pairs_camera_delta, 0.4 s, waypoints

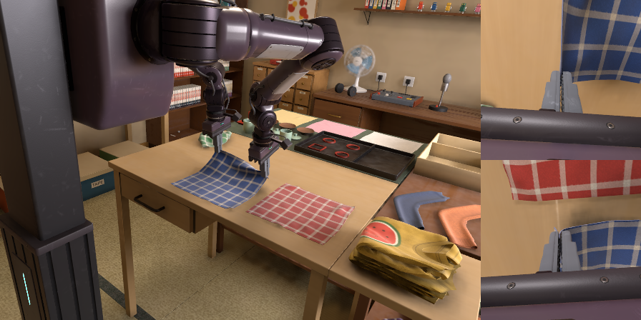R 83 43 1167, 8 82 56, -58 49 -64, 3. L -83 -43 1303, 2 87 49, -57 41 -71, 2. Base. Camera 1332, 6 -92 -39

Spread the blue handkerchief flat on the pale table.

R: position x=-1 y=-1 z=-1 rotation rx=+0.1 ry=+0.1 rz=-0.1 grip=-3 | L: position x=-1 y=-1 z=-1 rotation rx=+0.1 ry=+0.1 rz=+0.0 grip=-2 | base forward=+25 left=+0 turn_left=+0.0
